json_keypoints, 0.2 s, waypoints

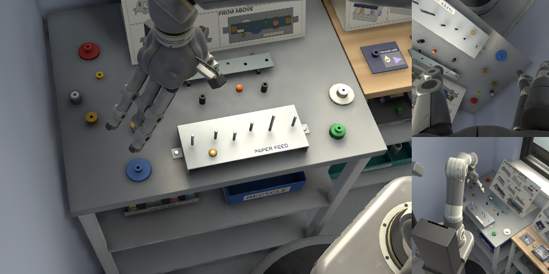R 538 85 191, 0 0 -100, 0 100 0, 152, tips 0 -93 176, 30 122 160, 0 90 178, -30 122 160. Base. Camera 144 446 1004, 32 -37 -87, -71 -70 4
{"arm": {"points": [538.2, 85.1, 311.5, 538.2, -1.1, 191.4, 538.2, 171.2, 191.5], "thumb": [0.0, -92.8, 175.8], "index": [30.3, 121.5, 159.9], "middle": [0.0, 90.2, 178.2], "ring": [-30.3, 121.5, 159.9]}, "base": [0.0, 0.0, 0.000]}

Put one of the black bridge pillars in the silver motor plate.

{"arm": {"points": [538.2, 85.1, 311.3, 538.2, -1.1, 191.3, 538.2, 171.2, 191.3], "thumb": [0.0, -92.3, 176.1], "index": [30.3, 124.6, 157.2], "middle": [0.0, 90.1, 178.2], "ring": [-30.3, 124.6, 157.1]}}
